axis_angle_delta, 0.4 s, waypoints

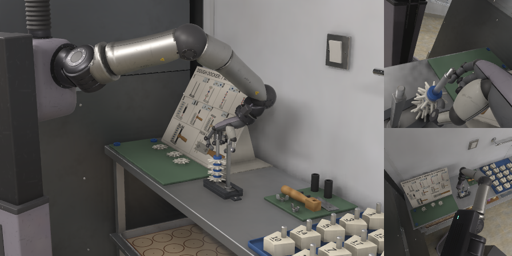R 326 -401 103, -37 -1 -93, -6 100 1, 21, tips 13 16 91, 14 62 92, 5 37 54, -8 35 48. Base. Camera -977 -1277 593, 78 58 -26, 60 -80 0

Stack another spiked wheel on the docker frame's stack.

position: 6.1 10.7 -0.9; rotation: -0.19 -0.94 0.28 3.1; gripper: 3.1; thumb: -0.1 -0.7 0.0; index: -0.1 0.8 -0.1; middle: 0.0 -0.1 0.7; ring: 0.0 -0.1 0.7
base: 0.0 0.0 0.0
